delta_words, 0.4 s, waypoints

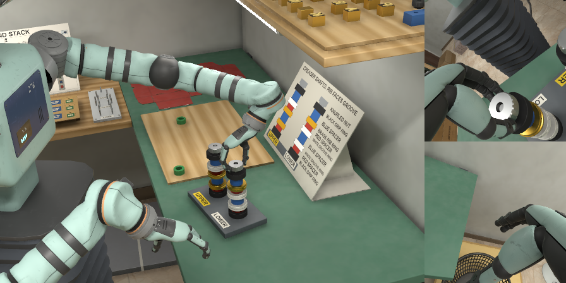R -105 709 841, 4 94 34, 99 0 -12, 81, tips 13 -10 103, 18 89 104, 3 90 105. L 16 780 1262, 0 100 0, 89 0 45, 33, tips 12 -14 104, 20 -60 105, 6 -59 106. Base. Camera 1765, -3 49 87, 100 6 0

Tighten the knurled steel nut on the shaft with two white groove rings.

R away 1 tipnear 1t500500500 L right 1 away 1 ccw 18 open 6t500503500i500497500m500496500 B500500500
